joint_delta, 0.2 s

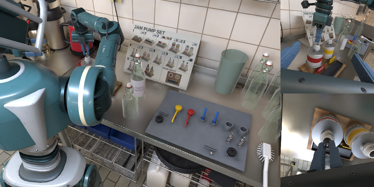R joints 99 4 -104 51 -74 85 38, 581 -27 202, 1 1 -100, 14 -99 -1, 10. L joints 67 66 -76 98 -12 45 -94, 498 167 274, 24 -97 -10, -97 -24 -1, 110. Torso joints 508. Base. Camera -400 -401 819, 73 6 -68, 7 -100 0

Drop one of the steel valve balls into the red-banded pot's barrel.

R492498498496497494498490
